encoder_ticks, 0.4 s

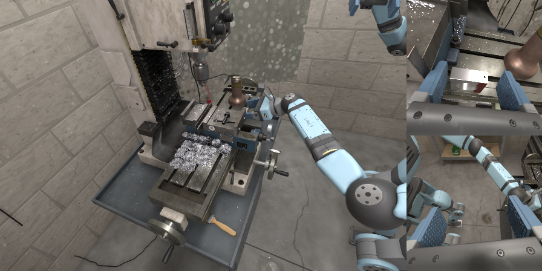R joints 31 38 -7 125 -67 87 -39, 434 -218 1292, -10 92 -39, 98 16 10, 94. L joints 53 9 -75 73 -14 -62 -98, 758 -10 992, 93 0 -37, 0 -100 0, 76. Torso joints 424. Camera 563 650 1540, 39 -60 -70, -90 -42 -13
2398,2482,1967,3473,1282,3033,1600,94,2651,2146,1195,2878,1886,1348,930,76,424

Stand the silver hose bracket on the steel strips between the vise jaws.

2399,2482,1966,3473,1282,3033,1600,94,2655,2139,1195,2853,1886,1366,933,76,424
